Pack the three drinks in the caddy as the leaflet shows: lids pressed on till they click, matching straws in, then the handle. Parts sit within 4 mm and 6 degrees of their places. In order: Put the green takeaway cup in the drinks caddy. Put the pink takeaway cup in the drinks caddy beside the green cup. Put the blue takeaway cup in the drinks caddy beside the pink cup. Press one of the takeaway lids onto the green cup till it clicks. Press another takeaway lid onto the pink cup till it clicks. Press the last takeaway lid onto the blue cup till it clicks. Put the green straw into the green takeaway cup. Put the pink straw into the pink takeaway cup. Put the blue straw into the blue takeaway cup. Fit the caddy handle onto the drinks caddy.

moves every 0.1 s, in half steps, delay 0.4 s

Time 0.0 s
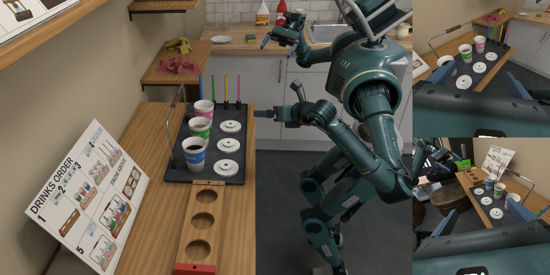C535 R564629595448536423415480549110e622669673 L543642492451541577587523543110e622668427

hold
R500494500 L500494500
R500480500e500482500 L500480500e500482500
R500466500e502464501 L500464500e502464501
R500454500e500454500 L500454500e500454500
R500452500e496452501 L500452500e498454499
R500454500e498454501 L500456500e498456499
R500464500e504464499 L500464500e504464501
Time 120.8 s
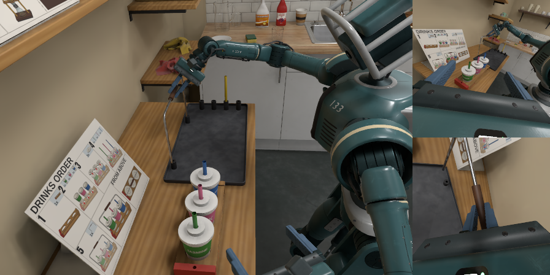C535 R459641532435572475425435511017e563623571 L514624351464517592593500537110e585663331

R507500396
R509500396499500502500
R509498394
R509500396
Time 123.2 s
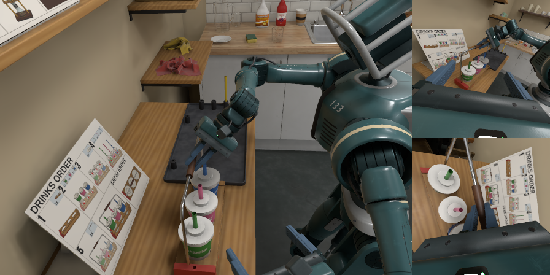C535 R479642427433570475427433510017e532615514 L514624351464517592593500537110e585663331

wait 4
R504500499
R509502498
R509502498
R509502498
R511504499
R511504499
R509504498
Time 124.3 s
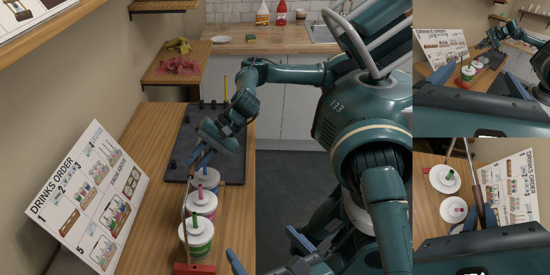C535 R480642427433570475427433510017e532615514 L514624351464517592593500537110e585663331

R506508500
R502510499
R500510500
R500510500
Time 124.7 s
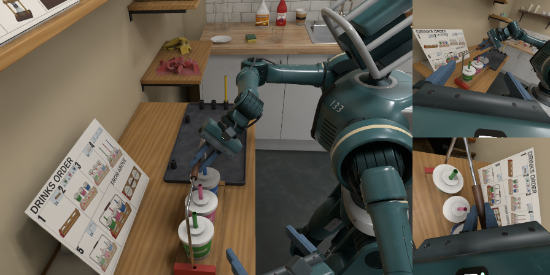C535 R482643427433570475427433510017e532615514 L514624351464517592593500537110e585663331

R500510500
R500510500
R500512500
R500512500
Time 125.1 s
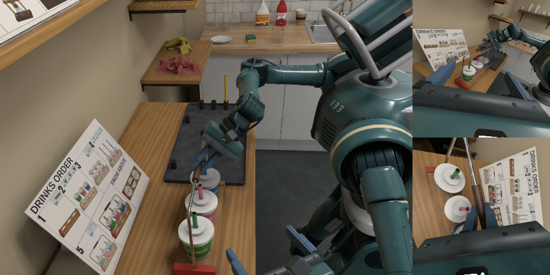C535 R483645427433570475427433510017e532616514 L514624351464517592593500537110e585663331

R498510501
R498510501
R498510499
R498510499500500500500
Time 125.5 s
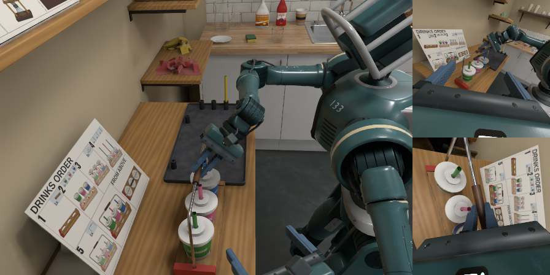C535 R483648427433570475427433510017e532617514 L514624351464517592593500537110e585663331

R498510499
R498510501500500500500
R498510501
R500512500
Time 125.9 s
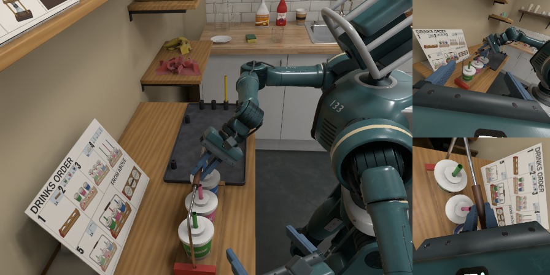C535 R482650427433570475426433510017e532619514 L514624351464517592593500537110e585663331

R500512500
R500510500
R500506500
hold
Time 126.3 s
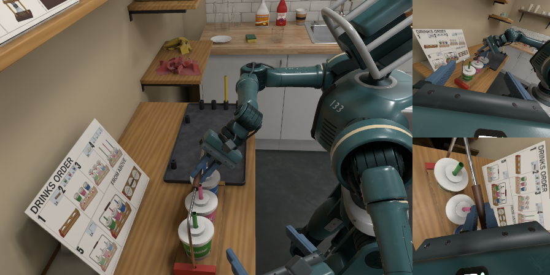C535 R482652427434570475426434510017e532620514 L514624351464517592593500537110e585663331

hold
R500500500
hold
hold
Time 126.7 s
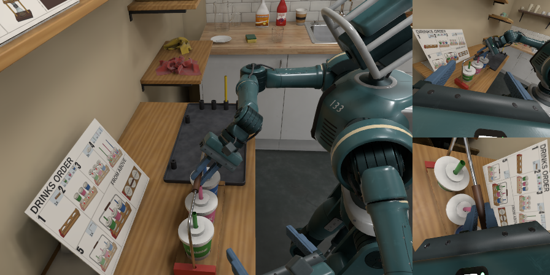C535 R482654427433570475426433510017e532621514 L515624351464517592593500537110e585662331

hold
hold
R500500500500500500513
hold
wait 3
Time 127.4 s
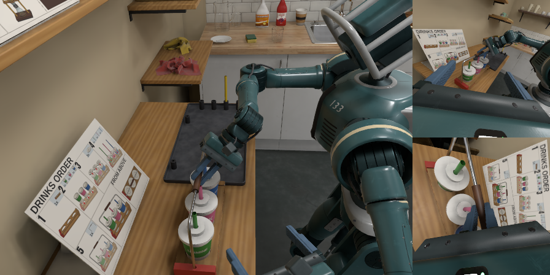C535 R482654427433570475426433510018e532621514 L514624351464517592593500537110e585663331

hold
R509492505500500500540
R520482510498500499540
R537468517495502496540
R550458522491504493540
